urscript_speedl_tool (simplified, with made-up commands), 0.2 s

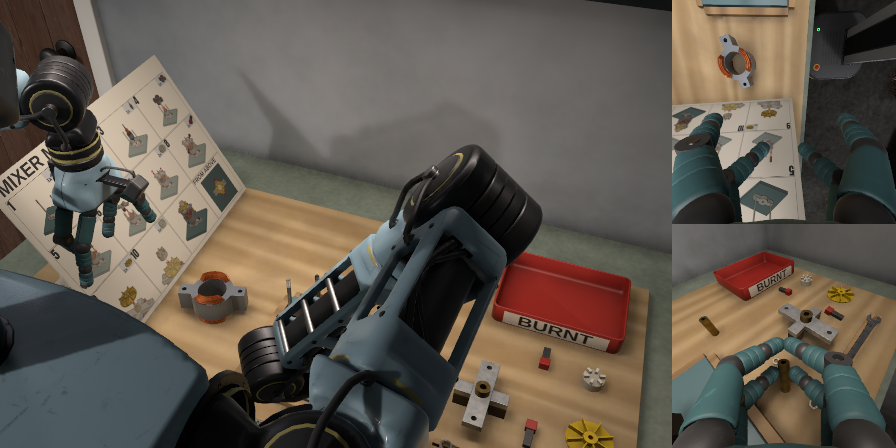R 91 708 536, 79 53 31, 34 4 -94, 0, tips 18 -7 130, 19 7 130, -19 13 131, -19 -13 131. L -314 569 655, 1 100 -1, -39 0 -92, 112, tips 19 64 132, 19 -71 129, -19 -24 131, -19 24 131. Base. Camera 780, -1 64 77, 100 1 0

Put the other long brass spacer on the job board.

right: speedl(in_tool([-0.021, 0.004, 0.002, 0.00, 0.00, 0.00]), a=5)
right: rq_move(255)
right: set_thumb([0.000, 0.000, 0.000])
right: set_index([0.000, 0.000, 0.000])
right: set_middle([0.000, 0.000, 0.000])
right: set_ring([0.000, 0.000, 0.000])
left: speedl(in_tool([0.000, 0.000, 0.000, 0.00, 0.00, 0.00]), a=5)
left: rq_move(0)
left: set_thumb([0.000, 0.000, 0.000])
left: set_index([0.000, 0.000, 0.000])
left: set_middle([0.000, 0.000, 0.000])
left: set_ring([0.000, 0.000, 0.000])
set_base([0.000, 0.000, 0.00])
